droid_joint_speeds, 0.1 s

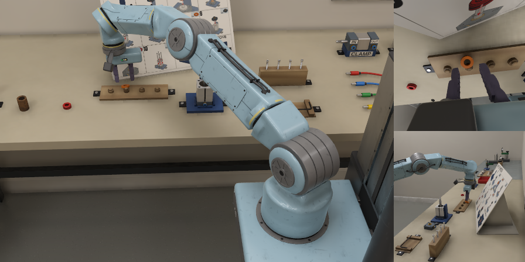R joints 58 70 22 40 -47 94 12, 497 -535 47, -5 10 -99, -99 -11 4, 34. Torso joints 534. Camera 323 706 901, -4 -75 -66, -100 5 1

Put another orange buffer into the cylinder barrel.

[0.00, 0.01, 0.00, -0.01, 0.00, 0.01, -0.01, 0.51, 0.000]
